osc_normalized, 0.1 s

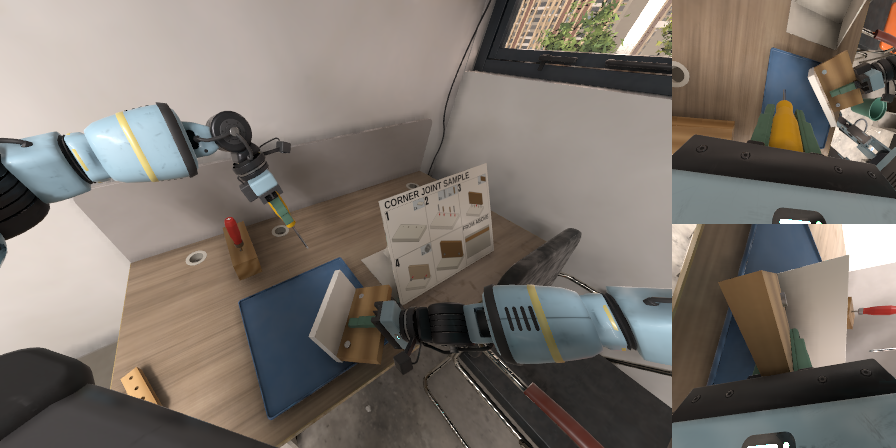R 440 28 45, 6 82 -57, 4 57 82, 18. L 568 235 242, 4 -39 -92, -74 -64 23, 27. Base. Camera 190 19 579, 73 18 -65, 23 -97 0

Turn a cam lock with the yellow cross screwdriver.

[0.000, 0.000, 0.000, 0.000, 0.000, 0.000, 1.00, -0.042, -0.139, -0.029, -0.085, 0.152, 0.198, 1.00, 0.000, 0.000, 0.000]
